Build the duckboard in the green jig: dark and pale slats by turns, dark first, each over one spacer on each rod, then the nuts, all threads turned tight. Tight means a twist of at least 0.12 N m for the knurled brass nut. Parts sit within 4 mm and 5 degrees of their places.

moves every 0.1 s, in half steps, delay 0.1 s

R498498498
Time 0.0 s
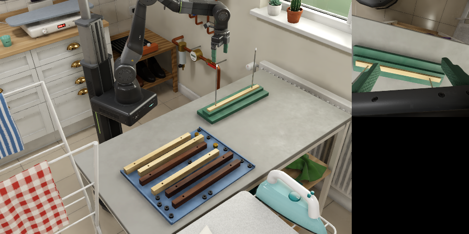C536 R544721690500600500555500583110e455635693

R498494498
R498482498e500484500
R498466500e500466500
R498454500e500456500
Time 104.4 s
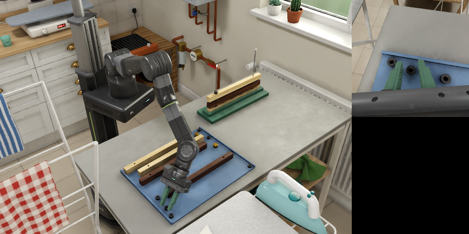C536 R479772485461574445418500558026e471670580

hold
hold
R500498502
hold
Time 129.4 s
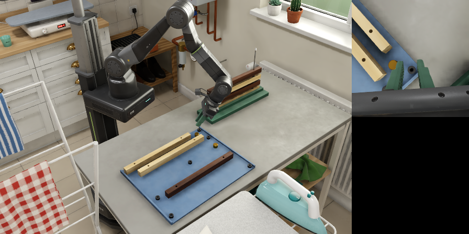C536 R512765605450586498496500600023e495641638

R498502500
hold
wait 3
R500500500
hold
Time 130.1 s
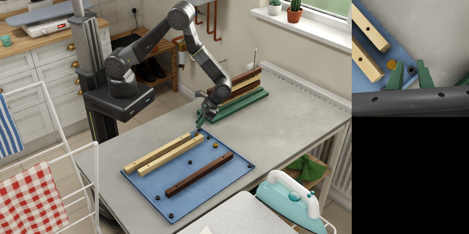C536 R512767605450587498496500600023e496642638

hold
R498498502
hold
R498500500
R498510500
R498522500
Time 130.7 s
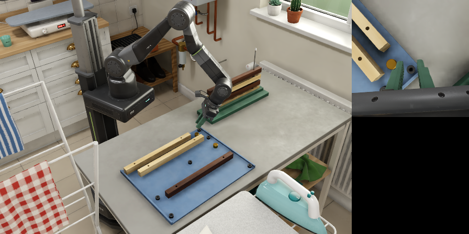C536 R512767605450587498496500600023e496642638

R498528500
R498528500500500500477
R498518500
R498508500
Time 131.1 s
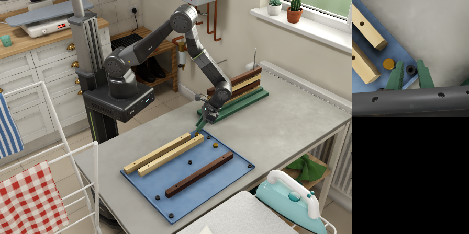C536 R512773605450586498496500600023e499646637

hold
hold
hold
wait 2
R498490500
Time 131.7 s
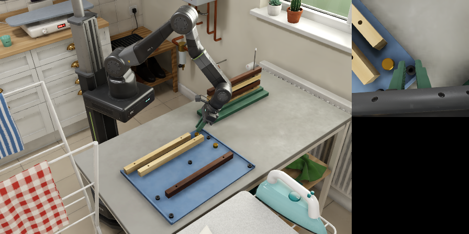C536 R512773605450586498496500600017e499647637

R498474500
R498442498500496500500
R498414498500488500500
R498396498500474500500
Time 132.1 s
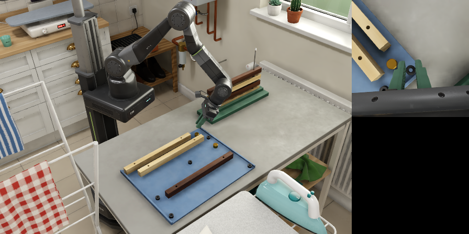C536 R512765605450587497493500600017e496643638

R499390496500460500500
R501388496500450500500
R501388496500442500500
R504392497498436500500
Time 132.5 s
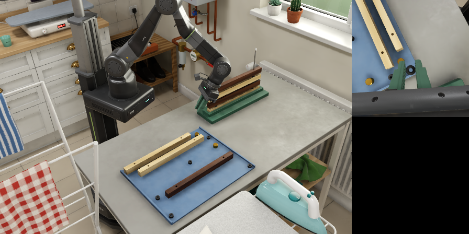C536 R513738604455587479457500590017e479624648

R506394499498434500500
R509398503500432502500
R511402506500432500500
R512404512500434500500
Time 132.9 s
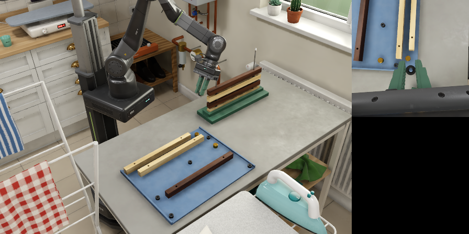C536 R515716604471587460419500558017e462613656

R516406520498434500500
R524410532500432500500
R531418547500432500500
R540440566500434500500
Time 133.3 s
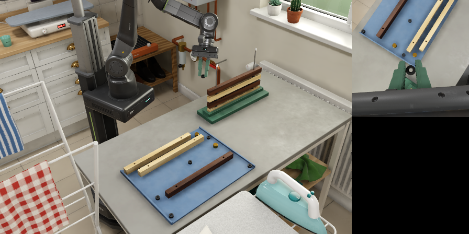C536 R519699610491587451402500517017e448607660

R550464585500436500500
R555494594500440500500
R553514594502446498500
R545528581502458498500
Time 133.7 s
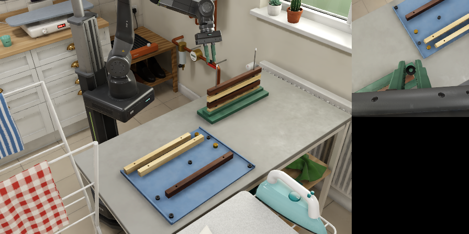C536 R530693628514586451404499471017e439605665

R534532563502470500500
R519532537502484500500
R507526515
R500514502
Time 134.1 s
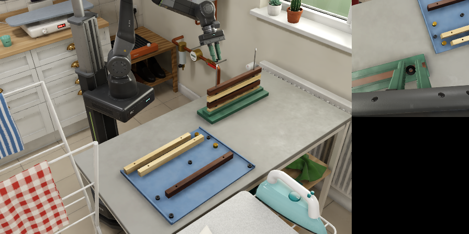C536 R537700640523586455411500454017e442606668

hold
R498500498
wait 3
R500504498
R499512496
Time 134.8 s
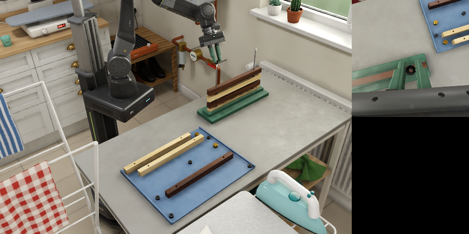C536 R537701640523587456411500454017e443606668

R499526496
R500542498
R500570500
R498594500
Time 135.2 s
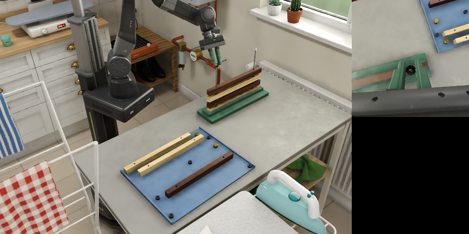C536 R537707639523587456411500454017e447607668

R498602500
R498594500
R498570498
R498542498500498500510
